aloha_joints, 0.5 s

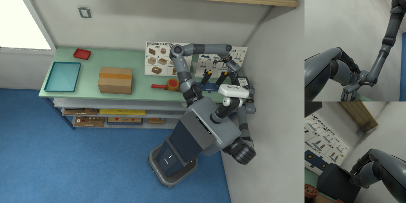R joints 42 9 -46 56 20 21 16, 728 111 899, 61 64 -46, 30 34 89, 2, tips 17 36 124, 24 55 125, 6 54 126, -13 52 121. L joints 68 100 -55 113 162 -56 -64, 485 183 1109, 6 -44 -89, -14 88 -45, 0, tips 16 -41 123, 24 -52 125, 6 -50 124, -13 -51 121. Torso joints 621. Base. Camera -501 -83 2044, 33 38 -86, 83 -55 8
[1.183, 1.744, -0.961, 1.980, 2.826, -0.983, -1.119, 0.00, 0.016, -0.041, 0.123, 0.024, -0.052, 0.125, 0.006, -0.050, 0.124, -0.013, -0.051, 0.121, 0.726, 0.162, -0.806, 0.971, 0.344, 0.361, 0.288, 0.02, 0.017, 0.036, 0.124, 0.024, 0.055, 0.125, 0.006, 0.054, 0.126, -0.013, 0.052, 0.121, 0.621, 0.000, 0.000, 0.000]

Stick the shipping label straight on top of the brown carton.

[1.184, 1.742, -0.961, 1.979, 2.825, -0.983, -1.118, 0.00, 0.017, -0.043, 0.122, 0.024, -0.049, 0.124, 0.006, -0.050, 0.124, -0.013, -0.051, 0.121, 0.729, 0.164, -0.807, 0.972, 0.345, 0.358, 0.291, 0.00, 0.018, 0.049, 0.119, 0.023, 0.046, 0.122, 0.006, 0.048, 0.123, -0.013, 0.047, 0.120, 0.621, 0.000, 0.000, 0.000]
